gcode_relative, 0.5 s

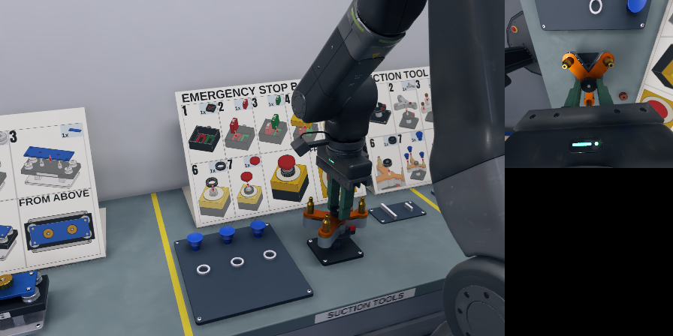R 422 -185 99, 0 0 -100, 95 -32 0, 29. Base. Camera 8 401 548, 67 -59 -46, -67 -75 -1

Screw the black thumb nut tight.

G91 G1 X-0.6 Y-0.3 Z-0.3 A0.2 B-0.1 C-63.8 S0.0
